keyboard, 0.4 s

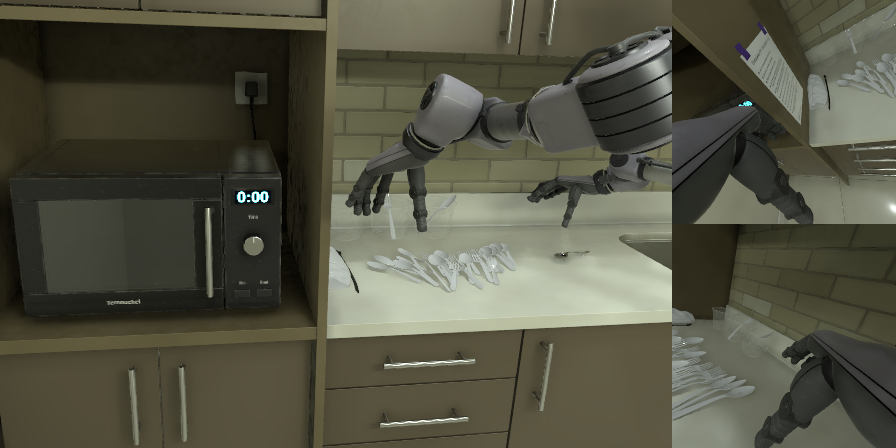R 582 452 1613, -51 86 5, -55 -36 75, 96, tips 15 -12 123, 26 105 124, 5 106 125, -16 106 122, -40 102 103. L 111 302 1009, 0 100 0, 64 0 -77, 96, tips 15 12 123, 26 -105 124, 5 -106 125, -16 -106 122, -40 -102 103. Base. Camera 574, 1 30 95, 100 -4 0

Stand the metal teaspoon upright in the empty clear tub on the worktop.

R> d65 f7 w5 k10 e10 l9
